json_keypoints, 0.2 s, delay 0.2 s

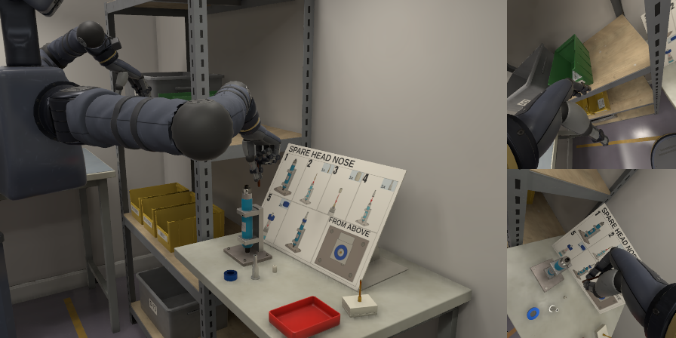R 453 -335 242, 2 -7 -100, 97 25 0, 0, tips 15 35 125, 17 52 126, 7 44 69, -10 40 62, -21 40 56. L 385 126 389, 0 0 -100, -100 0 0, 96, tips 15 12 123, 21 -106 124, 4 -106 125, -13 -107 122, -28 -104 102. Base. Camera -326 -1102 532, 68 69 -25, 71 -71 -1
{"right": {"points": [450.7, -326.6, 361.3, 442.8, -337.9, 241.6, 462.2, -333.0, 241.6], "thumb": [15.0, 35.2, 124.7], "index": [16.7, 52.4, 125.9], "middle": [6.6, 44.0, 68.9], "ring": [-9.7, 40.2, 61.8], "little": [-21.4, 39.6, 55.6]}, "left": {"points": [385.5, 125.7, 508.5, 327.2, 125.6, 388.6, 443.2, 125.7, 388.4], "thumb": [15.1, 12.0, 123.1], "index": [21.1, -105.7, 124.2], "middle": [4.0, -106.2, 125.3], "ring": [-12.5, -106.9, 121.5], "little": [-28.1, -104.4, 102.2]}, "base": [0.0, 0.0, 0.000]}

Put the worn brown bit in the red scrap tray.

{"right": {"points": [417.8, -400.5, 337.1, 411.9, -424.3, 219.2, 431.4, -419.7, 219.0], "thumb": [15.4, 41.1, 123.0], "index": [17.5, 47.4, 124.4], "ring": [-10.5, 41.0, 60.4], "little": [-21.0, 39.5, 56.2]}, "left": {"points": [385.3, 125.9, 508.5, 327.1, 125.8, 388.6, 443.1, 126.0, 388.4]}, "base": [0.0, 0.1, 0.000]}
